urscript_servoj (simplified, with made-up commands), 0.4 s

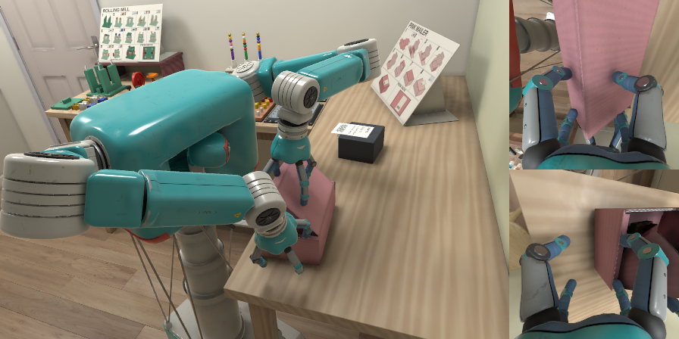R joints 110 50 -106 109 129 -45 -7, 395 -63 71, -14 41 -90, 44 84 31, 91, tips 0 -52 123, 54 0 123, 0 52 123, -51 0 123. L joints 99 38 -68 109 111 -90 -21, 336 42 150, -13 -5 -99, 41 91 -10, 75, tips 0 41 123, 48 0 123, 0 -47 123, -64 0 123. Torso joints 379. Base. Camera 749 -489 609, -59 62 -52, 76 64 -11
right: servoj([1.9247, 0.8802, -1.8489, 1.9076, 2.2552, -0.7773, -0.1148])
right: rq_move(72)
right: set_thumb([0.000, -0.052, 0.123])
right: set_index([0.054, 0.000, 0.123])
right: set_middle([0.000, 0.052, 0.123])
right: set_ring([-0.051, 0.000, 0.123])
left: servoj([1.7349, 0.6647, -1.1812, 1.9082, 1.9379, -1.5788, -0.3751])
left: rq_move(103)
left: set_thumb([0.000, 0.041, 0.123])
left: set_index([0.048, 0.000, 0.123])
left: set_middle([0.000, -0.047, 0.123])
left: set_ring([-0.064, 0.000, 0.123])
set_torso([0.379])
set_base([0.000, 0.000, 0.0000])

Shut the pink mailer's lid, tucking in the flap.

right: servoj([1.9321, 0.8561, -1.8752, 1.9097, 2.2237, -0.7635, -0.0905])
right: rq_move(102)
right: set_index([0.035, 0.000, 0.124])
right: set_middle([0.000, 0.048, 0.124])
right: set_ring([-0.052, 0.000, 0.123])
left: servoj([1.8389, 0.6156, -1.2773, 2.0512, 1.7456, -1.5664, -0.1867])
left: rq_move(154)
left: set_thumb([0.000, 0.040, 0.123])
left: set_index([0.032, 0.000, 0.122])
left: set_middle([0.000, -0.030, 0.121])
left: set_ring([-0.049, 0.000, 0.124])
